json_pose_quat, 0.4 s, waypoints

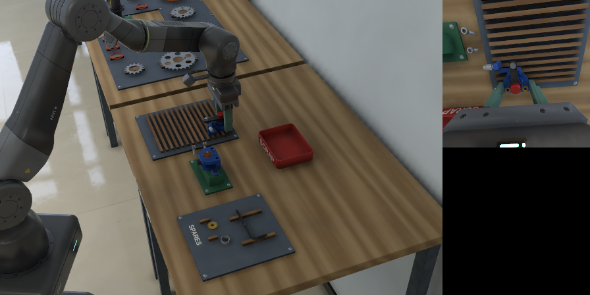R 524 378 21, 0 -1 -100, -41 91 -1, 53. Base. Camera 662 -853 941, -9 77 -63, 100 8 -5
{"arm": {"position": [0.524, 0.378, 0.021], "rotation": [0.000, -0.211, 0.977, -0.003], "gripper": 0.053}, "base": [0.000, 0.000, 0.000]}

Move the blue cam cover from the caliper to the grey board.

{"arm": {"position": [0.523, 0.377, 0.020], "rotation": [0.002, -0.211, 0.977, -0.006], "gripper": 0.067}}
